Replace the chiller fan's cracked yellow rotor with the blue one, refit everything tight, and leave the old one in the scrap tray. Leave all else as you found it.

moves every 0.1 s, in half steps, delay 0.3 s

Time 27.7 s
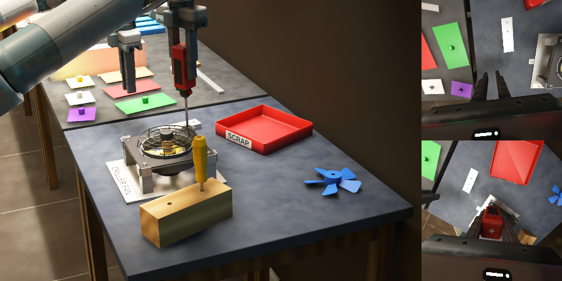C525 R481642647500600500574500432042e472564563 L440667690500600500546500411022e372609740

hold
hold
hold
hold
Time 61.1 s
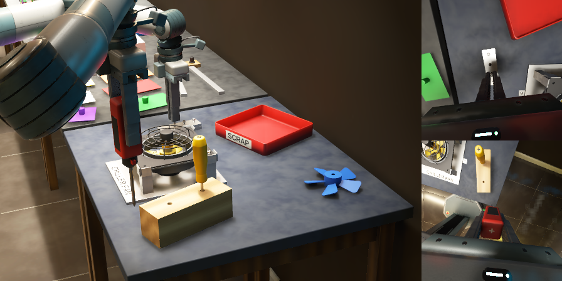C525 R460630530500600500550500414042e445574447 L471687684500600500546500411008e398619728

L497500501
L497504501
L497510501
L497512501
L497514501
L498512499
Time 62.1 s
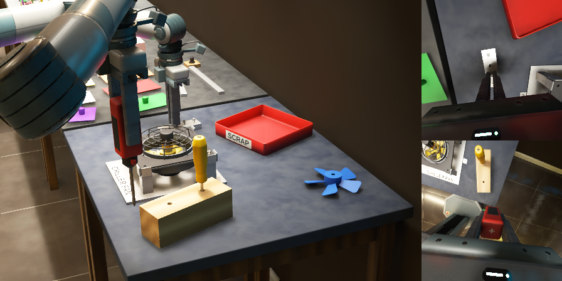C525 R460630530500600500550500414042e445574447 L471690684500600500546500411008e398621728

hold
hold
hold
hold
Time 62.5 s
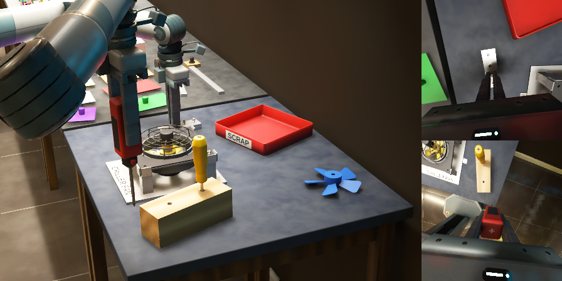C525 R460630530500600500550500414042e445574447 L471690684500600500546500411008e398621728

L498498499500500500515
hold
hold
L497498501
hold
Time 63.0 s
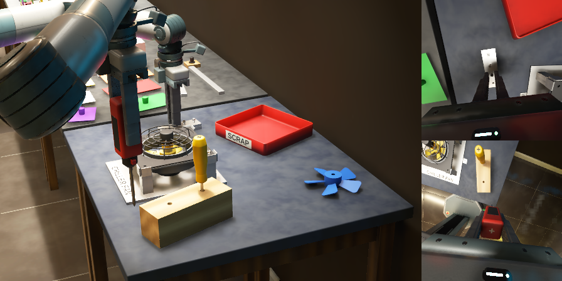C525 R460630530500600500550500414042e445574447 L471690684500600500546500411023e398621728

hold
L497480501
L500460496
L508438472
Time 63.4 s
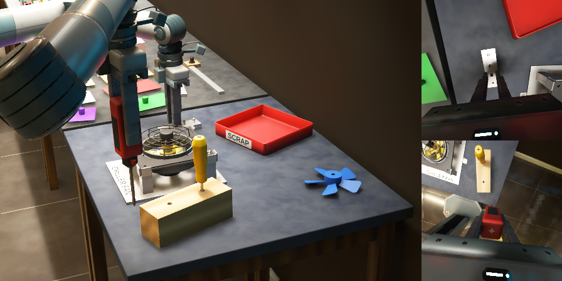C525 R460630530500600500550500414042e445574447 L471690684500600500546500411023e398621728

L516430442
L527432413
L533438396
L536448386e582472435
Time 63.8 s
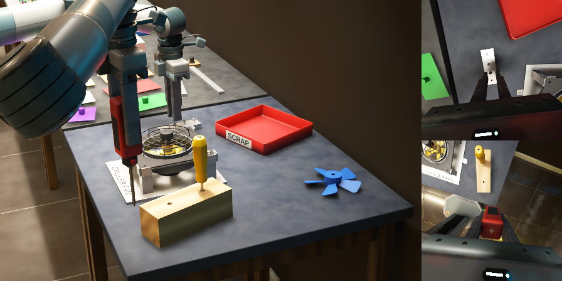C525 R460630530500600500550500414042e445574447 L471684682500600500546500411023e399619728

L536454382e580474429
L537460380e580472422
L537464380
L538468378498500499500
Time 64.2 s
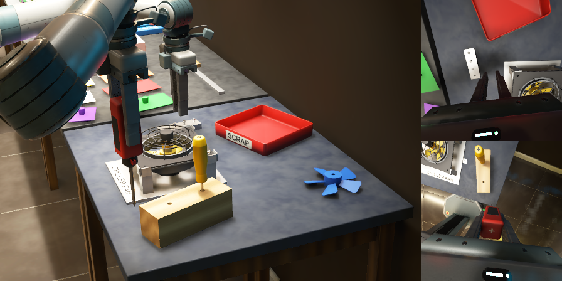C525 R461630530500600500550500414042e445574447 L477674664500600501546501411023e410614720

L538472378
L540478377
L538484376
L538494376
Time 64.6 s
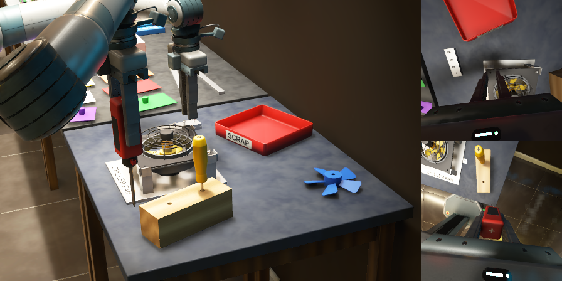C525 R461630530500600500550500414042e445574447 L484668644500600500546501411023e424609706

L537508380e554500395
L531528402
L522544429
L511548462
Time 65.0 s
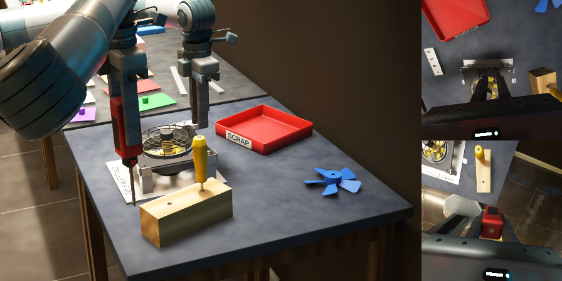C525 R461630530500600500550500414042e445574447 L491666623499600500546500411023e435608689

L502542485
L499530497
L497520501
L499510502
